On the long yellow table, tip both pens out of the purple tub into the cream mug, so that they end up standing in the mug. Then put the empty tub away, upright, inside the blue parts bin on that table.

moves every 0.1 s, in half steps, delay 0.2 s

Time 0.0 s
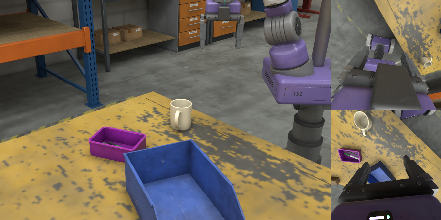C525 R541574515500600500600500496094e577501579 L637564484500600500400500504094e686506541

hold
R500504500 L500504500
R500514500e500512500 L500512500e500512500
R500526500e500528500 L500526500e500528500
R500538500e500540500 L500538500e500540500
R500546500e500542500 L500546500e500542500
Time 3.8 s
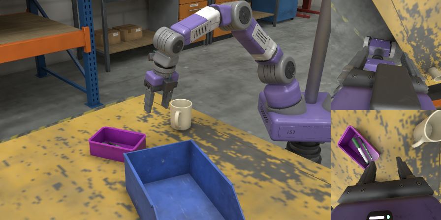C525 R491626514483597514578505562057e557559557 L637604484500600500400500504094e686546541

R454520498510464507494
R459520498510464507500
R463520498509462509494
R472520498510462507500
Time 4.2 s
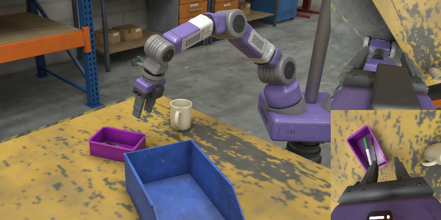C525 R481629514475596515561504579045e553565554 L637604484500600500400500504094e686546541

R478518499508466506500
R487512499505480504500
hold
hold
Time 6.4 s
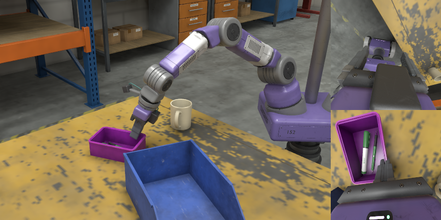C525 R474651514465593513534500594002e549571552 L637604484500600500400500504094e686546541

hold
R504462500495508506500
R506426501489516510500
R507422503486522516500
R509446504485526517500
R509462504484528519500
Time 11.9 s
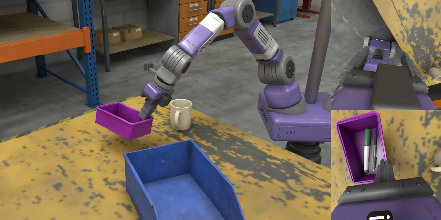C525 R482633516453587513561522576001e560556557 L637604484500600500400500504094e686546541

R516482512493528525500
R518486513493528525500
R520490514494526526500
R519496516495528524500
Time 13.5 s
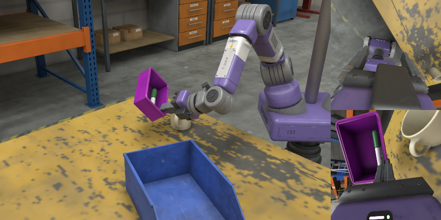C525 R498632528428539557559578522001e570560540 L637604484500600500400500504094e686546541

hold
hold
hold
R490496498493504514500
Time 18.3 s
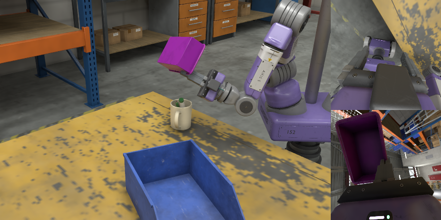C525 R513596525411456509456581460001e596555532 L637604484500600500400500504094e686546541

R494490462532484488500
R494492460534484489500
R495494458534484489500
R494496455532484488500
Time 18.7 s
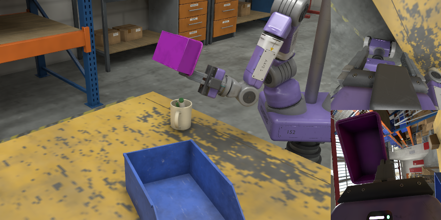C525 R512593517407464488468592478001e597549540 L637604484500600500400500504094e686546541

R494498455532484488500
R495500454534484489500
R495500454534484489500
R495502454534484489500e498486537
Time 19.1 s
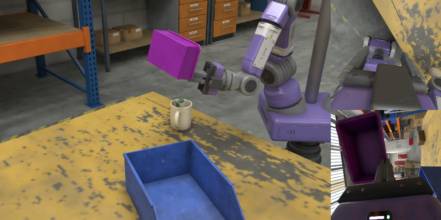C525 R510593507407478470477597498001e597543550 L637604484500600500400500504094e686546541

R495504454532484488500
R496504452532484488500
R495506454534484489500
R495508454533484491500
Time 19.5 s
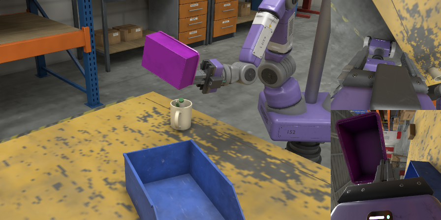C525 R509593497411495455484597520001e596540558 L637604484500600500400500504094e686546541

R497510454531484490500
R496512456532486488500e498500504
R496512456534486489500e490500507
R498512457534484489500e487502500
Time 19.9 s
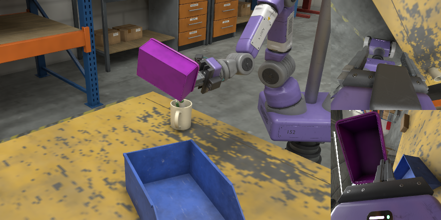C525 R508595487417514446488590542001e596539561 L637604484500600500400500504094e686546541

R497512459532484488500e494504489
R497514459532484488500e507508470
R499514460534484489500e523514451
R500514462534484489500
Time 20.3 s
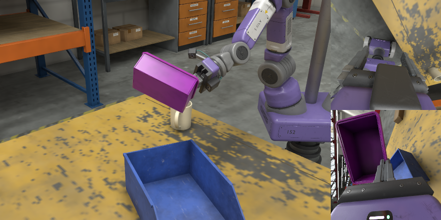C525 R508598478426535443489578562001e594539560 L637603484500600500400500504094e686546541

R501516465532484488500
R500518467532484488500
R499518469532484488500e501534441
R500520471534484489500e488534450
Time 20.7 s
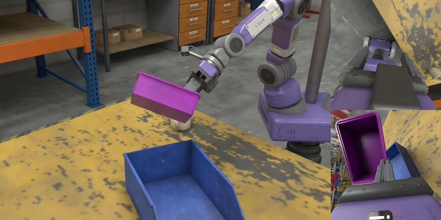C525 R507601470436555446486561578001e600544547 L637604484500600500400500504094e686546541

R499520478534486489500e486540449
R501520478532484488500e483544448
R503520479532484488500
R501520483532484488500
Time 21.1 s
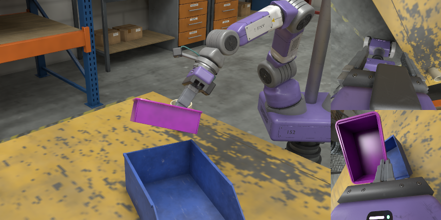C525 R507606464447572456481541589001e599552535 L637604484500600500400500504094e686546541

R501520487532484488500
R502522492532484488500
R503522495531484490500e452558466
R502522496531484490500
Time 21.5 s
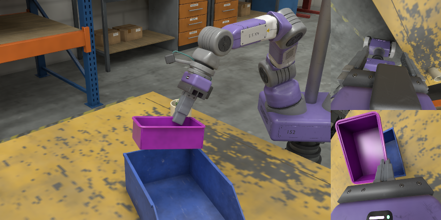C525 R508610460459586469472520594001e591562526 L637604484500600500400500504094e686546541

R504520500531486490500
R501512503519492493500
R502504501506496496500
hold
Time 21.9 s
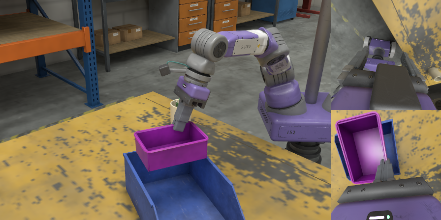C525 R508615460468594487463501593001e579575520 L637604484500600500400500504094e686546541

hold
R498534499
R498570499
R501584498
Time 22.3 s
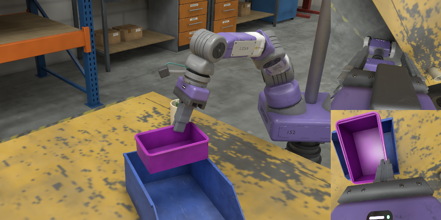C525 R508616460469594487462500593001e577577520 L637604484500600500400500504094e686546541

R501582498
R500582500
R501580498
R501564498
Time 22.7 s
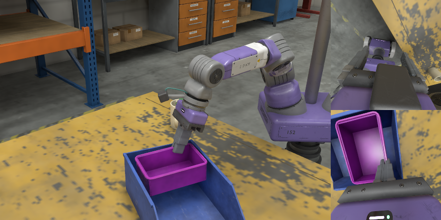C525 R508634460469594487462500593001e583579517 L637604484500600500400500504094e686546541

R500548500
R500530500
R500518500
R498508499
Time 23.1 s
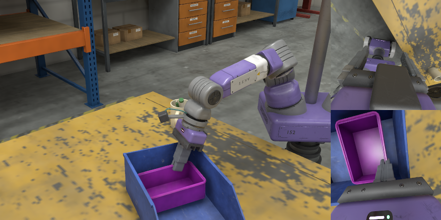C525 R508647460469594487462500593001e585583514 L637604484500600500400500504094e686546541

hold
hold
R502500501500500500520
hold
hold
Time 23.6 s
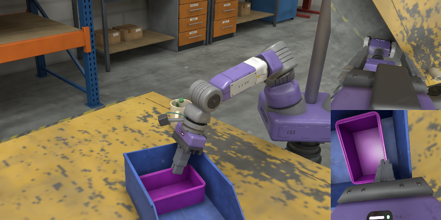C525 R508648460469594487462500593001e585584514 L637604484500600500400500504094e686546541

hold
hold
hold
R500494500
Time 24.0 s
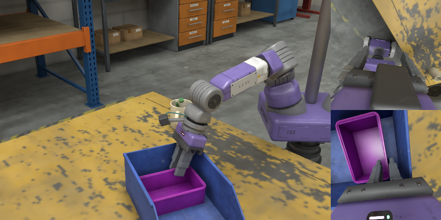C525 R508648460469594487462500593021e585584514 L637604484500600500400500504094e686546541

R498466499
R498432499
R500408500
R504396502500500500538
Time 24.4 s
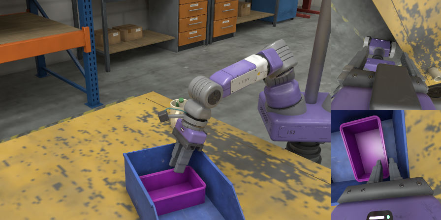C525 R508643460469594487462500593021e585583514 L637604484500600500400500504094e686546541

R508394511
R518398524
R533410542
R542426553e559436525
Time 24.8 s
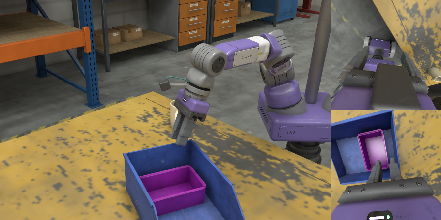C525 R509621461468594487462500593031e583577518 L637604484500600500400500504094e686546541

R530458536
R509488513
hold
hold
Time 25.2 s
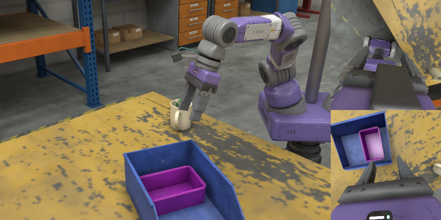C525 R516608470468594487462501593059e592565523 L638603484500600500400500504094e686546541

hold
hold
hold
hold
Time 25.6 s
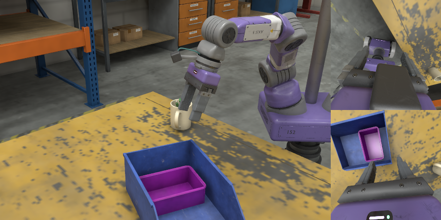C525 R516608470468594487462500593059e592565523 L638604484500600500400500504094e686546541

hold
hold
hold
hold
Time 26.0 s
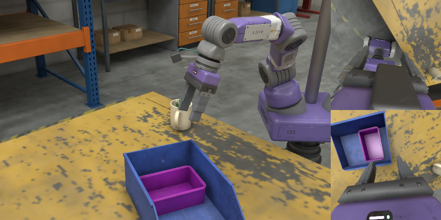C525 R516609470469594487462500593059e592565523 L637604484500600500400500504094e686546541

hold
hold
hold
hold
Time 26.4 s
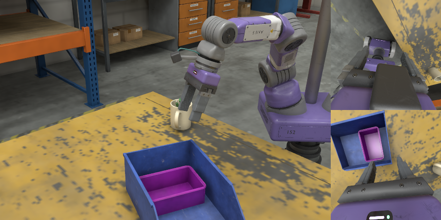C525 R516609470469594487462500593059e592565523 L637604484500600500400500504094e686546541

done
